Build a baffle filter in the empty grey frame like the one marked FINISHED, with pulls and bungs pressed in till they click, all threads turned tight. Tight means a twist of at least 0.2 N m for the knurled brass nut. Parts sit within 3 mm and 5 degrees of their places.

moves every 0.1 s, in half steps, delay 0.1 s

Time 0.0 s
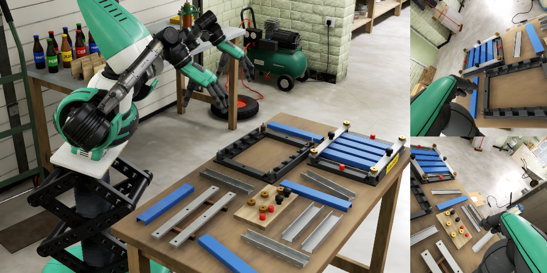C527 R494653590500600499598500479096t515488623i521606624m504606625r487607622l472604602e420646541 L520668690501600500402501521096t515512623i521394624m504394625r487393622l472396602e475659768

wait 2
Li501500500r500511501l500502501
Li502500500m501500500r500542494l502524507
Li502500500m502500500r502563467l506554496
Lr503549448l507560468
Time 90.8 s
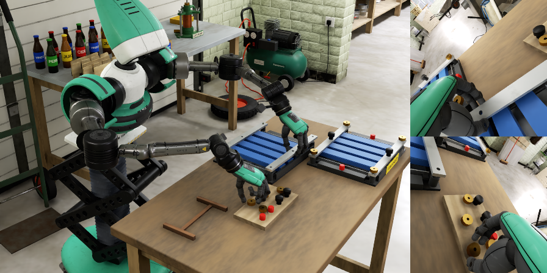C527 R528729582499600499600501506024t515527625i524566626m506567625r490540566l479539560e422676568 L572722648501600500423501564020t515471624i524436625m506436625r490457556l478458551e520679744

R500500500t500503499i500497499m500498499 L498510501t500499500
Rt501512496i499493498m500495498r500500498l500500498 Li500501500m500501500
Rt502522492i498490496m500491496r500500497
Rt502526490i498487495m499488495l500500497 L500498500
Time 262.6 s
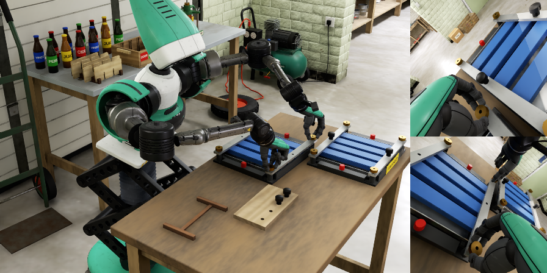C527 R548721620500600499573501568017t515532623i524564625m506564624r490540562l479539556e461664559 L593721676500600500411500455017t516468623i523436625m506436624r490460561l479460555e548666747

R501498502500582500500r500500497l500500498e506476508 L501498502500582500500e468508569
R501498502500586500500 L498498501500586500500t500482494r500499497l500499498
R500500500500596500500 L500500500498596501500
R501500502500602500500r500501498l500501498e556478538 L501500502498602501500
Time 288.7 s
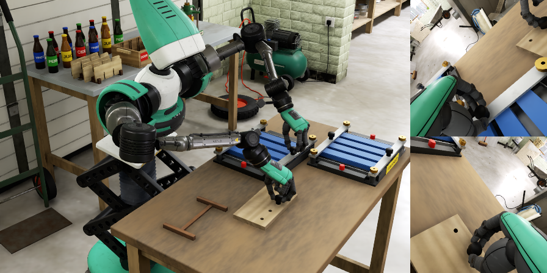C527 R550727583499600500598500480016t515531624i524562625m507562625r490543556l478541551e450664555 L571719649500600498432501573016t515469623i524438625m506438624r490457556l478458551e543650750

Lt504470488i498516494m499514494
Lt503475491i498514495m499512495
L498494501t503472489i497515495m500513494
Lt504468487i497517494m500515493
Rt504528489m499486494 Lt503474490i498514495m500512494
Lt501491497i499505498m499504498
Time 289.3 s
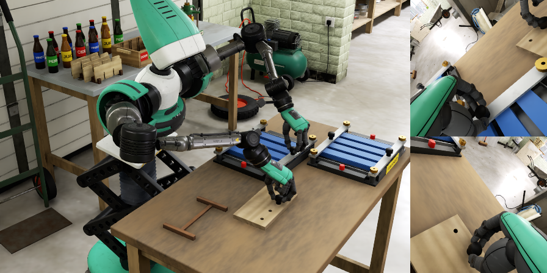C527 R550727583499600500598501480016t515531624i524562625m507562625r490543556l478541551e450664555 L571719649499600498431501573016t515469624i524438625m506438625r490457556l478458551e543650750

L500496500t500501500i499499500m499500500
Lt500502500i499499500m499499500
Lt500501500i500498500m500498500
Lt500501500i500498500m500498500
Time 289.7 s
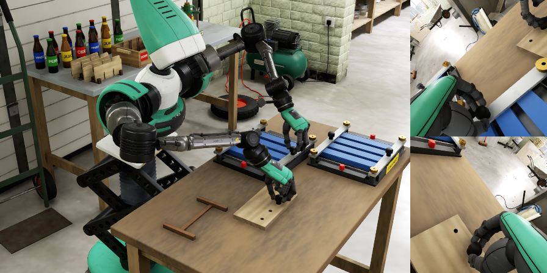C527 R550727583499600499598500480016t515530624i524562625m506562625r490543556l478541551e450664555 L571718649500600498432501573021t515472624i524436626m505436625r490457556l478458551e543650750

Lt500505500i500495500m500495500r500501501l500501501
Lt500506500i500495500m501495500r500500503l500500503
L498502501t500504500r500502506l500501503
Lt500501500m501498500r500501503l501503504
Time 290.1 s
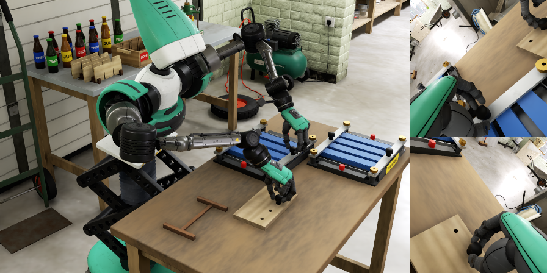C527 R550727583499600500598500480016t515530624i524562625m506562625r490543556l478541551e450664555 L571718649500600498431501573029t515476624i524431626m505432625r490457557l478459552e543650750

R500498500 Lr500503504l501502504
R500488500 Lr500502504l501501503
R498474501
R498450505 Ll500500502
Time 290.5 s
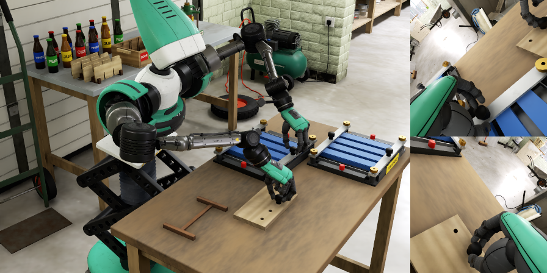C527 R550726583499600499598500480016t515530624i524562625m506562625r490543556l478541551e450664555 L571718649500600498432501573032t515477624i524430626m506430625r490460563l479461557e543650750

R498430513e495474503 L500496500r500499501
R490432541e502466508 L500488500r500499501e497492499
R484446574500498500500e512470510 L498474501t500503500i499497500m500497500e495488503
R479470594e523476513 L498450501t500508500i499491500m500491500e490482507
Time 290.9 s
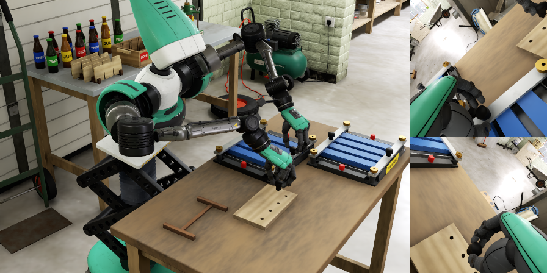C527 R549714587500600499598500480016t515530624i524562625m506562625r490543556l478541551e449659556 L571717649499600498432501573032t515477624i524430626m506430625r491460565l479461559e543650750

R477492602501498502500e531482516 L501428502t500514500i500486500m500486500e487478509
R478500604501496502500e539482518 L499410503t500513500i500487500m500487500e485476510
R478500604e544480524 L493402508e481472515
R476500605500498500500e549480529 L476416533
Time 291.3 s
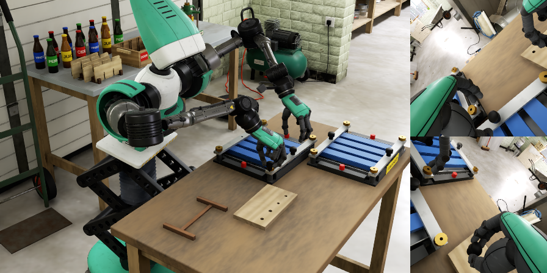C527 R545710609500600499598500482016t515530624i524562625m506562625r490543556l478541551e455654559 L571703649500600498431501573058t515489624i524416626m506416625r491460566l479461559e540645752

R477500607500496500500e554482535 L460440557e474514559
R477500607e557480540 L455470569e477540568
R477502607e559480548 L460498566e477544564
R478498604500498500500e560480554 L473512543e482530543
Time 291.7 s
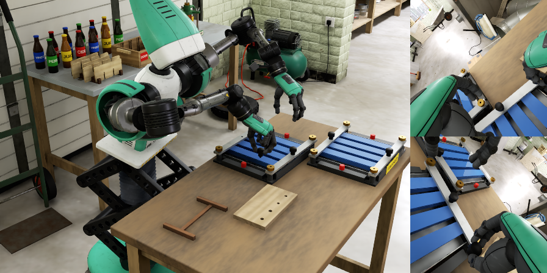C527 R540710632500600499599500484016t515530624i524562625m506562625r490543556l478541551e467650566 L564690659500600498432501573065t515493624i523413626m506413625r491460566l479461559e535647763

R478500604501496502500e561482561 L484518522e489514522
R477500602 L494512505e496504509
R478500604502498499500 L498504501
R476500605502496499500
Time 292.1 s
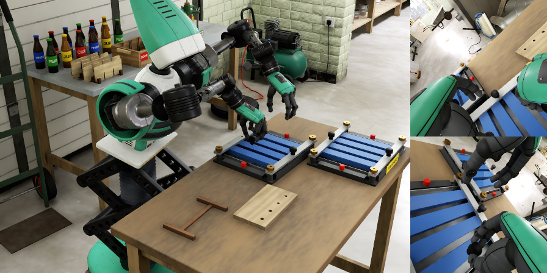C527 R535710654499600499599500486016t515530624i524562625m506562625r490543556l478541551e480645580 L560692665500600498432501573065t515493624i523413626m506413625r491460566l479461559e532651769

R477502602
R478510593500498500500e539492579
R483518575e532498574
R489522544e523514544
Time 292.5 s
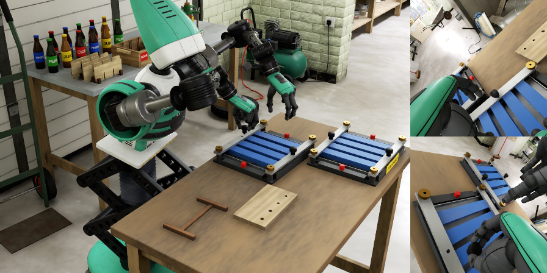C527 R530711676500600499599500488016t515530624i524562625m506562625r490543556l478541551e491644598 L560692665500600499432501573065t515493624i523413626m506413625r491460566l479461559e532651769

R496522518502498499500e515522515
R499516503e508520498
hold
hold
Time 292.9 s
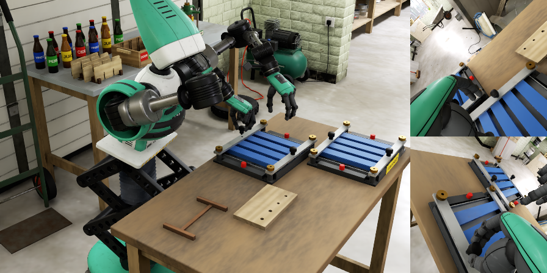C527 R529715682500600500599500488016t515530624i524562625m506562625r490543556l478541551e494647603 L560693665500600499432501573065t515493624i523413626m506413625r491460566l479461559e532651769

hold
hold
R499504498501500497500
R499508498
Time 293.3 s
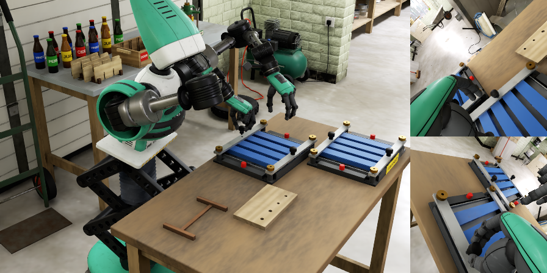C527 R529715682500600500599500489016t515530624i524562625m506562625r490543556l478541551e494647603 L560692665500600498431501573065t515493624i523413626m506413625r491460566l479461559e532651769

R500510500501500497500
R500510500e507518501
R500510500e509530495
R500510500e508526498
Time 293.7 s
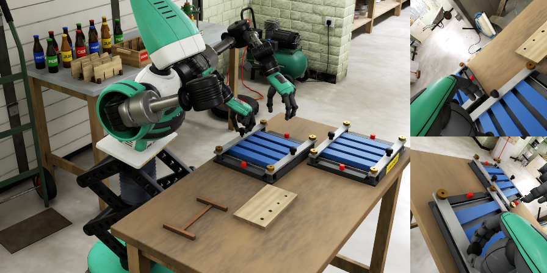C527 R529717682502600500599498488016t515530624i524562625m506562625r490543556l478541551e495649603 L560692665500600498432501573065t515493624i523413626m506413625r491460566l479461559e532652769

R498506501i497484494e504512498
hold
hold
hold
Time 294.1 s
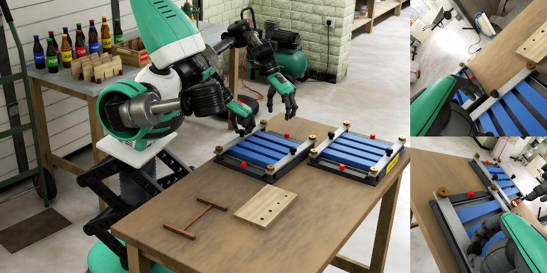C527 R529719682502600501599498488016t515530624i524562625m506562625r490543556l478541551e496653602 L560692665500600498432501573065t515493624i523413626m506413625r491460566l479461559e532651769

R498506501t504531488i497482493m499485493e503508501
R500512500t504533486i497481492m499484492e505520497
R499518498t504534485e506526499
R499522498i497481492e507530501
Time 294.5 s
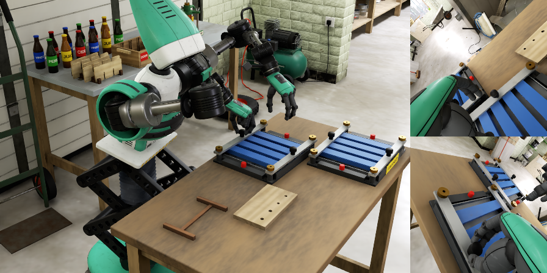C527 R529719682503600501599497488016t515530624i524561625m506561624r490543556l478541551e496654602 L560692665500600498432501573065t515493624i523413626m506413625r491460566l479461559e532651769

R499526498t504535484i497483493e507532501
R497530499e507534501
R497532499e507534501
Re506532499
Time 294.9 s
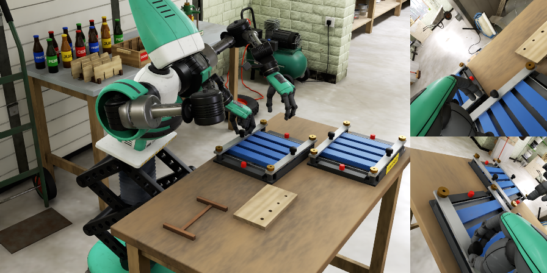C527 R529720682504600501599497488015t514531623i524562625m506562624r490543556l478541551e497660601 L559692665500600498432501573065t515493624i523413626m506413625r491460566l479461559e532651769

hold
hold
R500522500
R500516500
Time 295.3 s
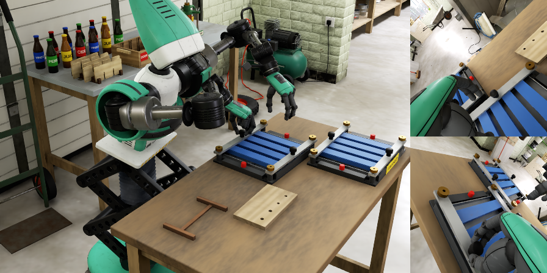C527 R529720682504600501599497488015t514531623i524561625m506562624r490543556l478541551e498662600 L559692665500600499432501573065t515493624i523413626m506413625r491460566l479461559e532651769

R500514500
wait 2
R498508501
R498500501
R500496500
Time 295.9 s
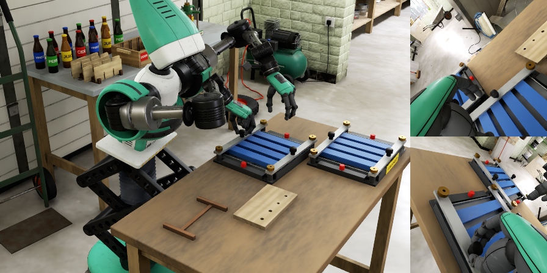C527 R529719682503600501599497488016t514531623i524562625m506562624r490543556l478541551e498662600 L560692665500600498431501573065t515493624i523413626m506413625r491460566l479461559e532651769

R500494500
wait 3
Rt503527490i498486496m500487495
Rt501509498i499495499m500496499
Rt500499500i500501500m500501500
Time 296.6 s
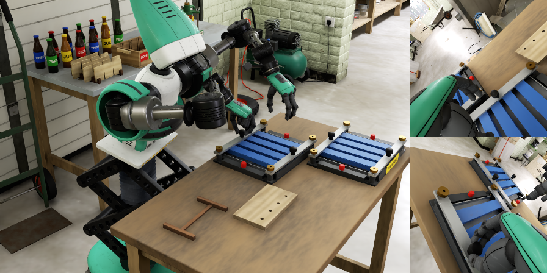C527 R529719682502600500599498488016t514531624i524562625m506562625r490543556l478541551e498661600 L560692665500600498431501573065t515493624i523413626m506413625r491460566l479461559e532651769

hold
Rt500499499i500502499m500502499
Rt500499499i500502499m500502499
Rt500495500i500506500m500505500r500499501l500499501
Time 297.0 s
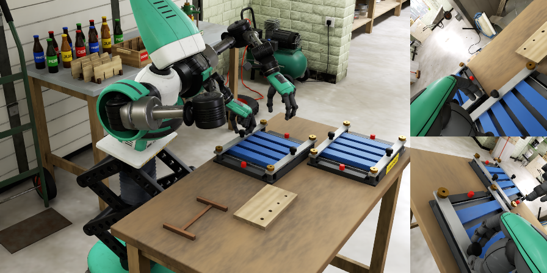C527 R529719682502600501599498488021t514528624i524564625m506565625r490543556l478541551e498661600 L560692665500600498432501573065t515493624i523413626m506413625r491460566l479461559e532651769

Rt500495500m500506500r500499502l500499504
Rt501496501m500504501r500500505l500499503
Rr500499504l501499506
Ri499501500r500498506l501499504
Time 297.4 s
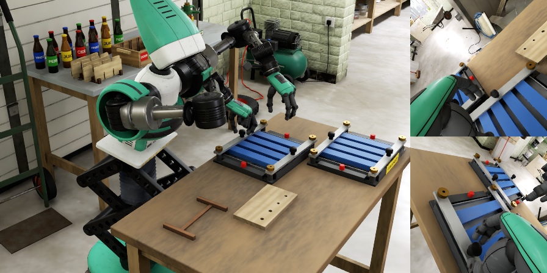C527 R529719682502600501599498488032t515523624i524569625m506570625r490542559l478540554e498661600 L560692665500600498432501573065t515493624i523413626m506413625r491460566l479461559e532651769

Rm501500500r500499505l501499504
Rr500500504
Rr500500502
hold
hold
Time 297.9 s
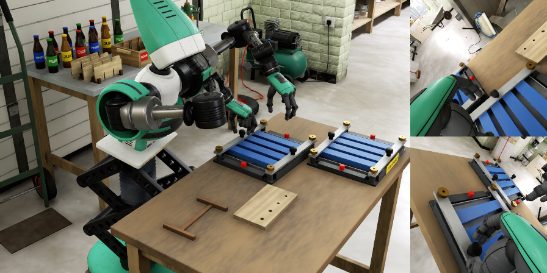C527 R529719682502600501599498488033t515523624i523570625m507570625r490540565l479539559e498661600 L560692665500600498432501573065t515493624i523413626m506413625r491460566l479461559e532651769

R498494501 L503500510500498500500
R498486501 L509500522500494500500
R498474501 L518500538500492500500
R499462498t500498500i500503500m500503500 L522498551500490500500e484540533
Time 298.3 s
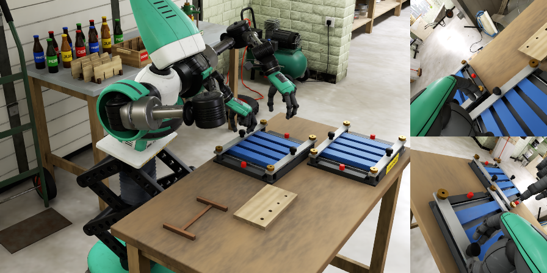C527 R529717682502600501599498488033t515523624i523570625m507570625r490540566l479539559e497661600 L561692669500600498429501571065t515493624i523413626m506413625r491460566l479461559e531653770

R501450493500502500500t500492500i500509500m500509500 L526498563500486500500
R502442483500504500500t500487500i500513500m500513500 L532500569500484500500
R501444463500506500500 L533500571500484500500
R503450446500508500500 L532500569500484500500
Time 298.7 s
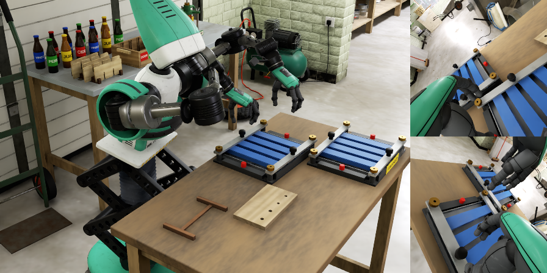C527 R529706680502600501599498486053t515513625i523581625m507581625r490540566l479539559e496657598 L568692683500600498422501563065t515493624i523413626m506413625r491460566l479461559e526662778

R505460432498512501500 L527500560502486499500
R505472423498512501500e466488448 L522500550503488501500
R504484421500512500500 L517500536501492502500
R505490423500512500500 L510498524500494500500
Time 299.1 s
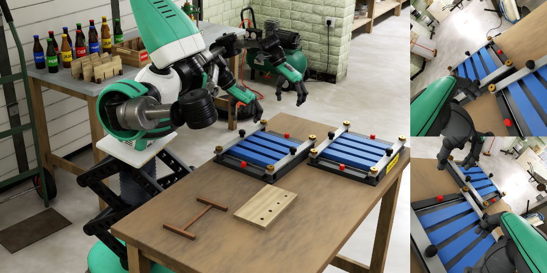C527 R530698664502600500598498478059t515510624i523584625m507584625r490540566l479539559e490654588 L573692695500600498416501555065t515493624i523413626m506413625r491460566l479461559e520669784

R504496430500512500500 L504498512
R502498440500510500500
R503500458498508501500 L500500500
R502500474498506501500
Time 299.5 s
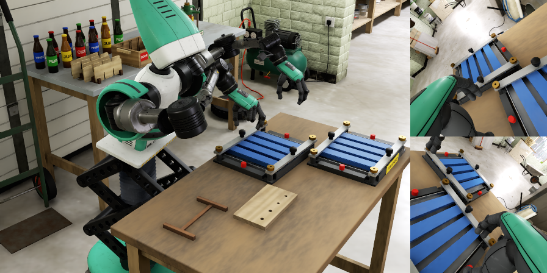C527 R531697649502600500595498470059t515510624i523584625m507584625r490540566l479539559e481656576 L574692697500600498415501553065t515493624i523413626m506413625r491460566l479461559e519670785

R501500488
hold
hold
hold
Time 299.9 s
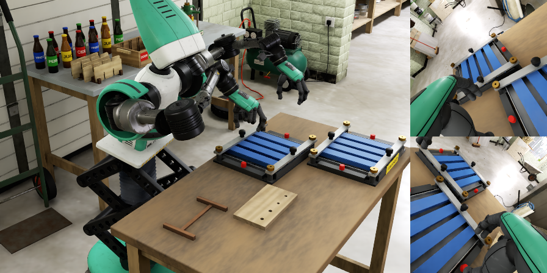C527 R531697648502600500595498468059t515510624i523584625m507584625r490540566l479539559e480656575 L574692697500600498415501553065t515493624i523413626m506413625r491460566l479461559e519670785

hold
hold
hold
hold
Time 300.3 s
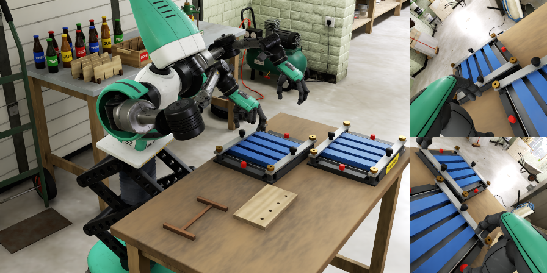C527 R531697648502600500595498468059t515510624i523584625m507584625r490540566l479539559e480656575 L574692697500600498416501553065t515493624i523413626m506413625r491460566l479461559e519670785

hold
hold
hold
hold
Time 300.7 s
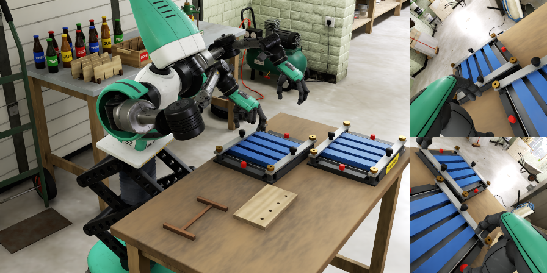C527 R531697648502600500595498468059t515510624i523584625m507584625r490540566l479539559e480656575 L574692697500600498416501553065t515493624i523413626m506413625r491460566l479461559e519670785

done
